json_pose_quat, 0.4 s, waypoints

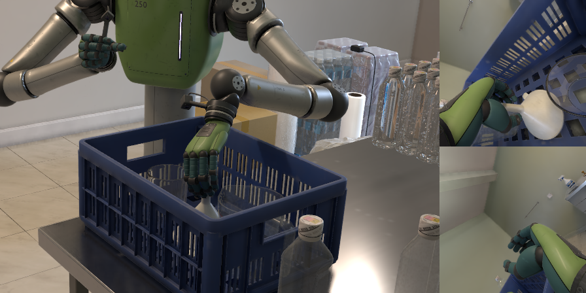R 440 17 359, 50 85 18, 80 -53 29, 24, tips 15 27 124, 21 66 125, 4 66 125, -13 68 121, -27 69 109. L 603 293 124, 12 23 -97, -94 33 -4, 26, tips 14 -26 125, 21 -68 126, 4 -68 125, -13 -65 122, -28 -68 110. Camera 1832 641 692, -91 -24 -35, -27 96 6
{"right": {"position": [0.440, 0.017, 0.359], "rotation": [0.280, -0.504, -0.398, -0.714], "gripper": 0.024, "thumb": [0.015, 0.027, 0.124], "index": [0.021, 0.066, 0.125], "middle": [0.004, 0.066, 0.125], "ring": [-0.013, 0.068, 0.121], "little": [-0.027, 0.069, 0.109]}, "left": {"position": [0.603, 0.293, 0.124], "rotation": [0.116, -0.576, 0.807, 0.059], "gripper": 0.026, "thumb": [0.014, -0.026, 0.125], "index": [0.021, -0.068, 0.126], "middle": [0.004, -0.068, 0.125], "ring": [-0.013, -0.065, 0.122], "little": [-0.028, -0.068, 0.110]}}

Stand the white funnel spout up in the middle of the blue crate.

{"right": {"gripper": 0.025, "ring": [-0.012, 0.068, 0.121]}, "left": {"position": [0.603, 0.293, 0.126], "gripper": 0.029, "thumb": [0.015, -0.024, 0.124], "index": [0.021, -0.069, 0.126], "middle": [0.004, -0.069, 0.125], "ring": [-0.013, -0.069, 0.122], "little": [-0.028, -0.071, 0.110]}}
